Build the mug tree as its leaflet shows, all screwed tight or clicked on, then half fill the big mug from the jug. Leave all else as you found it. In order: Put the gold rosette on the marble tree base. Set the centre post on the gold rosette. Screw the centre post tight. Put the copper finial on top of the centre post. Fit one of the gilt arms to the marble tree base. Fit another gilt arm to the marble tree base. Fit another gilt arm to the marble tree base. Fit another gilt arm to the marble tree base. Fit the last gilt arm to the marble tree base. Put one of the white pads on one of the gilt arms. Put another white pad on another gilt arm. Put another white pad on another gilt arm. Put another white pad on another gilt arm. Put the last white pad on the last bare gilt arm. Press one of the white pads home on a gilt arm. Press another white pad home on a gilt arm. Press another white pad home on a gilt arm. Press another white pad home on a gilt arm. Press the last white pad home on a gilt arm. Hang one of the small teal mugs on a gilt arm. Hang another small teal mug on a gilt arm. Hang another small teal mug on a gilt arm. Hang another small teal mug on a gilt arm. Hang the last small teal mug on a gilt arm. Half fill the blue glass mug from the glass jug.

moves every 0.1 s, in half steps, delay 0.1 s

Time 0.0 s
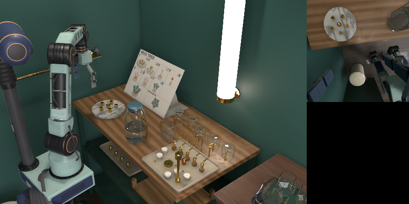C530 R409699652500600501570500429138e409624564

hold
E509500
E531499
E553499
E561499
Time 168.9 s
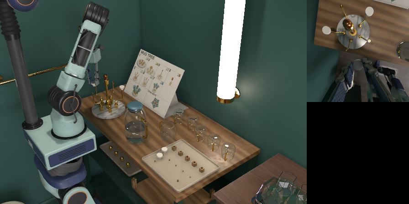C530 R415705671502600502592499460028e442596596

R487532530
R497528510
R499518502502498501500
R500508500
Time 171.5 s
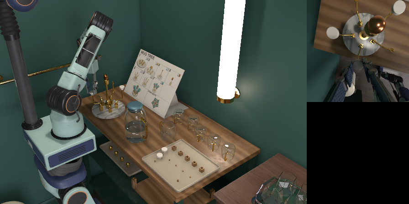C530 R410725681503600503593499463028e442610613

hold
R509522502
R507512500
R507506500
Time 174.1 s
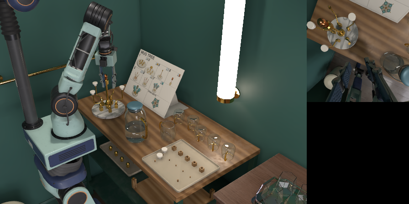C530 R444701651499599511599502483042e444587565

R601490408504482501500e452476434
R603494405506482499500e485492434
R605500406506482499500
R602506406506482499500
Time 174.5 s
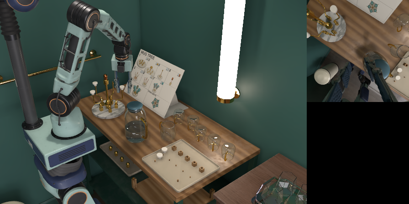C530 R466699631497599516600503497042e440584549

R601512408507482498500
R601518408507482498500
R600530410507482498500
R596546414506482499500
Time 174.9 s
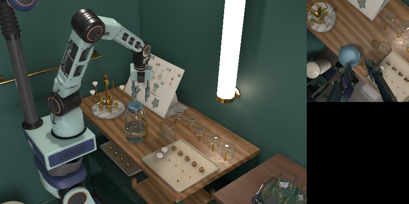C530 R488702611495598521599503511042e449591532

R586566422504484498500e565560436
R575582433505488496500e564564448
R556594452502492497500e559562464
R539602464500494497500
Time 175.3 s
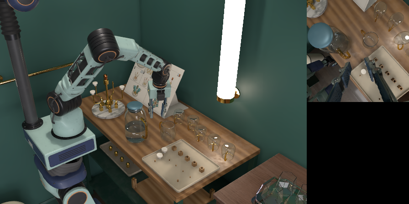C530 R505715596493597525598502521042e460601522

R527604478500494497500
R518600486
R508582493500500497500
R501562498
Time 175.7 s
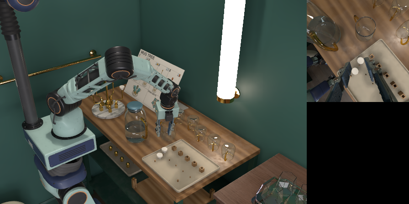C530 R512739590493597525597501525042e475617520

R500538500
R502520501
R500510500
hold
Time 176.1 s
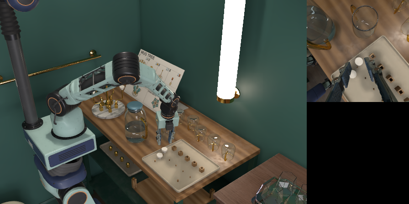C530 R512747590493597525597500525042e477619521

hold
hold
R500508503
R500518503
R502530501
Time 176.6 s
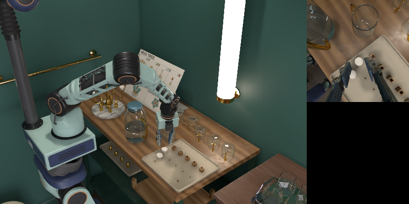C530 R512748590494597525597500525042e478620522

R502538501
R502538501
R502530501
R500520500
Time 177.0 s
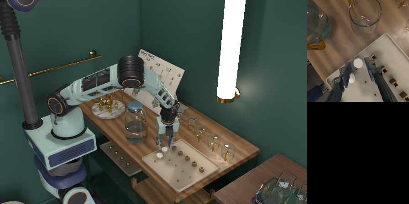C530 R512756590494597525597500525042e482625524

R500512500
hold
hold
R500500500500500500478
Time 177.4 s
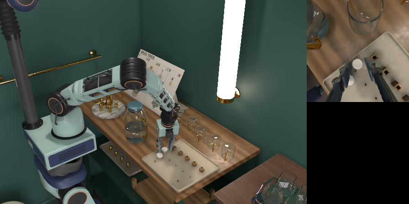C530 R512758590494597525597500525042e483626524

hold
hold
hold
hold
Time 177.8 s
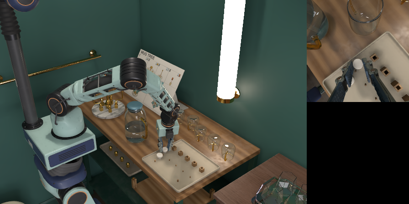C530 R512758590494597525597500524029e483626524

hold
hold
hold
R500488500
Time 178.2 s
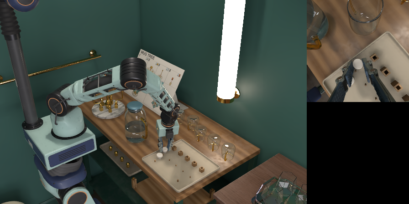C530 R512758590494597525597500524028e483626524

R500470500
R499444502
R498422503e466462479
R495404506e457454481
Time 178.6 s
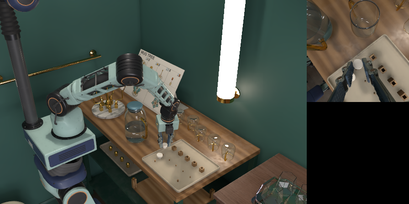C530 R512747591494597525597500524028e477619522

R492394511
R487392520
R484394528
R479398539
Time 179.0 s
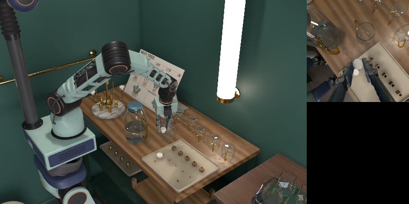C530 R509724594494597525597499524028e466607522

R473402550
R461408566
R451416583
R443432597499500502500e480470550
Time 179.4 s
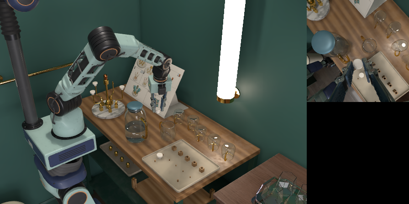C530 R502706606494597525597500524028e459599526

R440448605
R436464609
R433474610
R432480611
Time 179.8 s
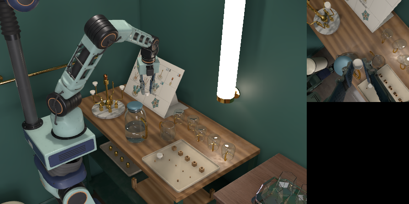C530 R487695632494597524597500524028e455592543

R434484613500500500500
R434488613
R434492613e514512578
R431496613502500501500e516518582
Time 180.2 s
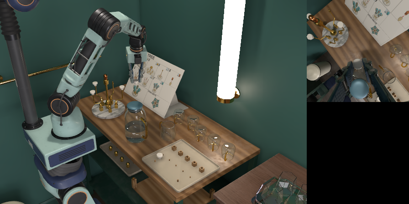C530 R474692653494597523597501524028e456592556

R432502614e512522591
R432506614e507526595
R430510615501502498500e502532598
R431514613e495538601
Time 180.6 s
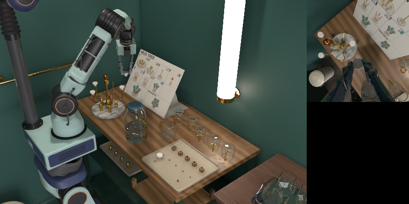C530 R459693678493597522597502524028e458597576

R434518613e488542603
R435524611502500501500
R437532608
R445540594
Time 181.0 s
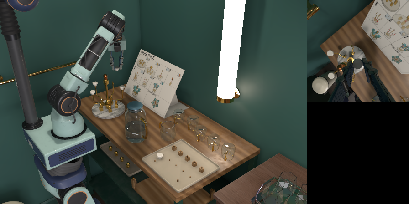C530 R444697702493597522597502523028e456606599

R456544572
R474544545
R489542522
R500532507500500500500
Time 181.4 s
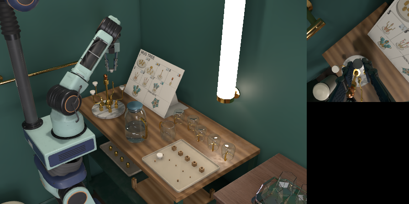C530 R435708716493597522597501523028e451618616

R502518501
R501508498
hold
hold
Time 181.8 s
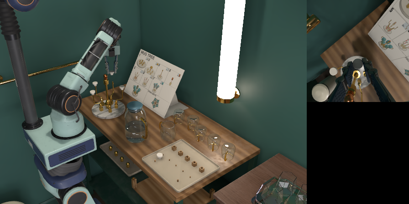C530 R435710716493597522597502523028e451619616

R500500500
R500502500
R500510500
R501522498
R501536498
